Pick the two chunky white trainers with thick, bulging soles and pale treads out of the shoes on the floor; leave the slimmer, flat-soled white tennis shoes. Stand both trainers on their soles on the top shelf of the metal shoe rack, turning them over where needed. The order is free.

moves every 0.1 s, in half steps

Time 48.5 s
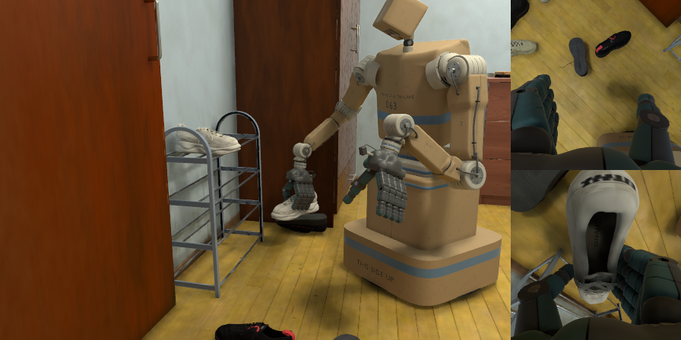C513 R543667789485598485561498421070t500448680i543544684m514544684r486544684l457544684e617554825 L586610591463591479451500587156t500597680i543407683m514407683r486407683l457407683e676595625

R473408439506492490500
R473406437508492490500
R477406439508494490500
R479404441508496492500
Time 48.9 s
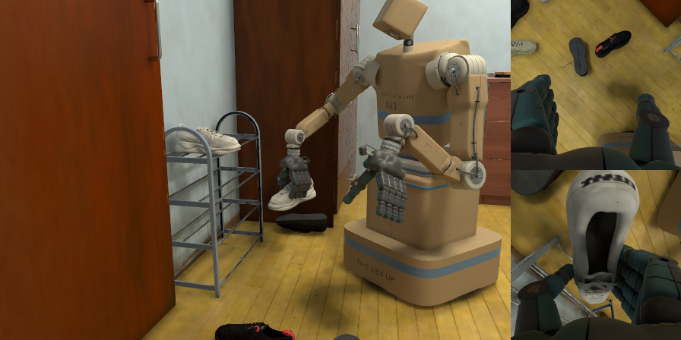C513 R538648776492599490565497424070t500448680i543544684m514544684r486544684l457544684e604547828 L586610591464591479451500587156t500597680i543407683m514407683r486407683l457407683e676596625

R480404443508498494500
R482402443510498494500
R484400443510500496500
R486400445508502498500
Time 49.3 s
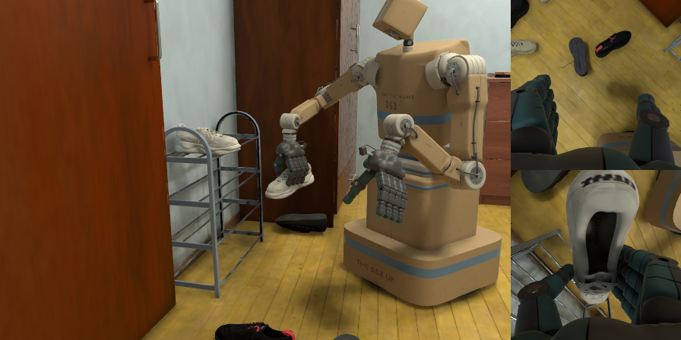C513 R534627764496600497565500424070t500448680i543544684m514544684r486544684l457544684e590539827 L586610591464591479451500587156t500597680i543407683m514407683r486407683l457407683e676596625

R488402446508502500500
R490400446508502502500
R492400446506502502500
R494400448504502504500
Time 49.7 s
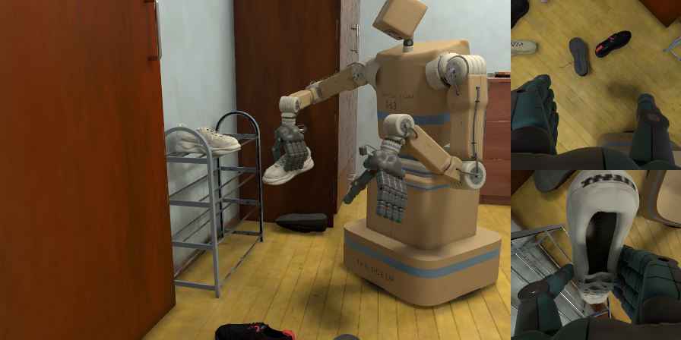C513 R532607752495600502564505423070t500448680i543544684m514544684r486544684l457544684e577533823 L586610591464591479451500587156t500597680i543407683m514407683r486407683l457407683e676596625

R498400448502502506500
R500398450502502508500
R500398450500504508500
R498398452498506508500
